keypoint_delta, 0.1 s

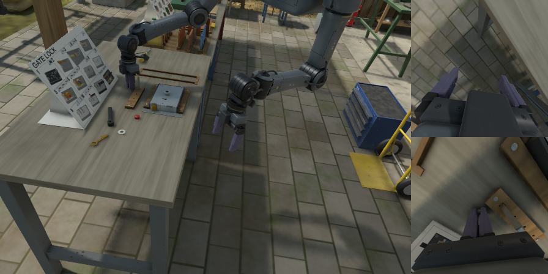R -297 742 1234, 0 100 0, 72 0 -69, 8. L 132 653 777, -15 98 -9, -54 0 84, 94. Base. Camera 761, 6 64 76, 100 -10 0

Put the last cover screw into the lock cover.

R498499500509501499490501503 L500500500 B500500500
